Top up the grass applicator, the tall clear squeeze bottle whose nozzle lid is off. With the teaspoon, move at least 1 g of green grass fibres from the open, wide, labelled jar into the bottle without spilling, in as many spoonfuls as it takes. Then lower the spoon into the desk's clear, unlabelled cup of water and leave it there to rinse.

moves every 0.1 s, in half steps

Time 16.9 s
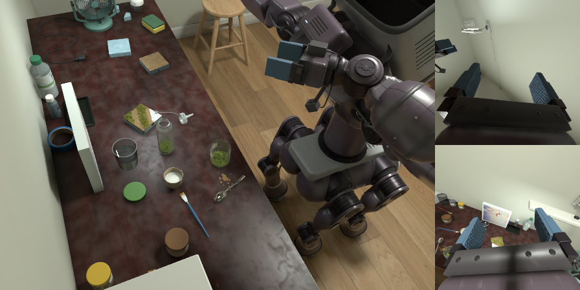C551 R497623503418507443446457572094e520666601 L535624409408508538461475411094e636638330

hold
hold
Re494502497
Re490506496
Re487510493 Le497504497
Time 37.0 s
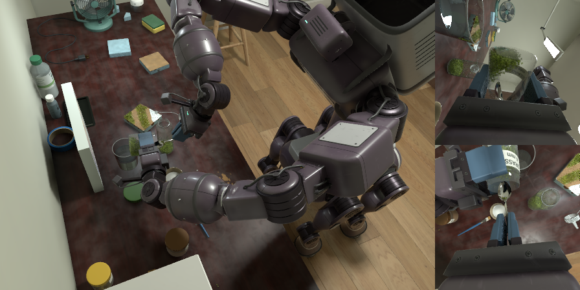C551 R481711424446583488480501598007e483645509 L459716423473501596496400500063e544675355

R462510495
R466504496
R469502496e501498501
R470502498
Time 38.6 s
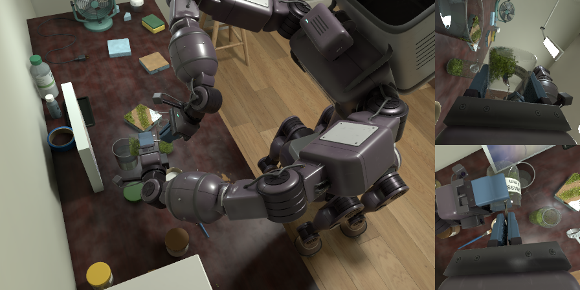C551 R473711423437576487480500598007e483645509 L459716423473501596496400500063e544674355

R534506504495500513500e505492485
R542514504495500530500
R544518505495500532500
R549512505495500527500
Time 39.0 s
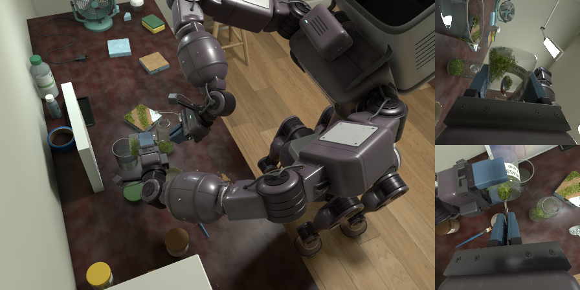C551 R481713424428568485480500598007e484644504 L458716423473501596496400500063e544675355

R555506508495500518500
R558498511498502510500
R552494520500508506500
R532482539500520500500
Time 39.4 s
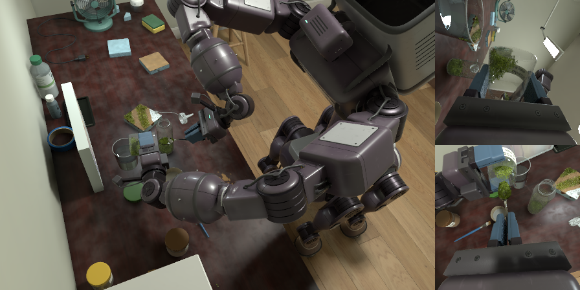C551 R492713427422561485482501598007e486645498 L459716423473501596496400500063e544674355

R511474558502532496500e501480518
R497476572500538494500
R493486568502536493500
R489490552502528482500
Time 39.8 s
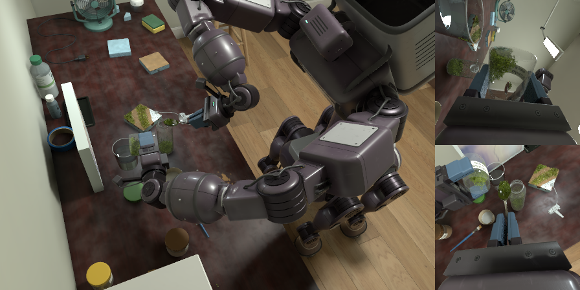C551 R493709439422563503504501600007e485642503 L459716423473501596496400500063e544674355

R488486534499518470500
R490482515495508463500
R491484505495502463500
R493488501496500470500
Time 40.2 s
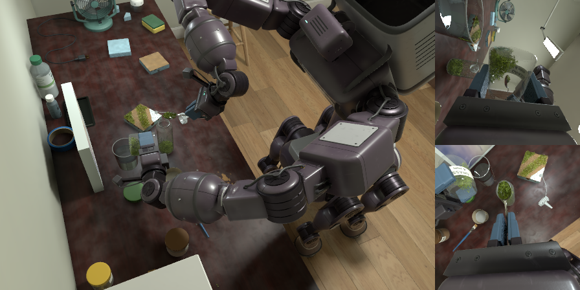C551 R491706443439579508513500599007e484642515 L459716423473501596496400500063e544674355

R494492500496500479500
hold
hold
hold
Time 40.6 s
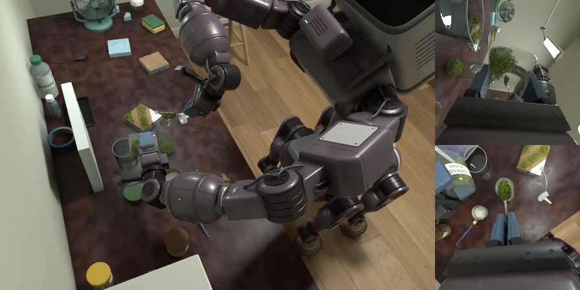C551 R490704443447584506513500599007e483642518 L459716423473501596496400500063e544675355

hold
hold
hold
R500500500
